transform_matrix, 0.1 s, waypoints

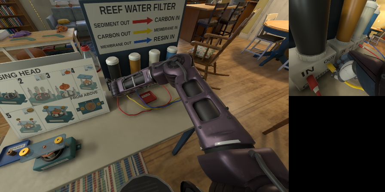R 612 -16 45, 37 25 -89, 57 -82 0, 2, tips 11 30 105, 19 52 105, 5 37 103, -8 36 47, -18 35 43. Base. Camera 128 -24 500, 68 -15 -72, -23 -97 0
matrix: 0.736 0.566 0.370 0.612 0.506 -0.824 0.254 -0.016 0.449 0.000 -0.894 0.045; gripper: 0.002; thumb: 0.011 0.030 0.105; index: 0.019 0.052 0.105; middle: 0.005 0.037 0.103; ring: -0.008 0.036 0.047; little: -0.018 0.035 0.043
base: 0.000 0.000 0.000

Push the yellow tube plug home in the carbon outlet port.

matrix: 0.737 0.565 0.372 0.611 0.504 -0.825 0.255 -0.017 0.451 -0.001 -0.893 0.045; gripper: 0.023; thumb: 0.013 0.020 0.105; index: 0.020 0.058 0.105; middle: 0.006 0.058 0.105; ring: -0.008 0.034 0.054; little: -0.017 0.033 0.049
base: 0.001 0.000 0.001
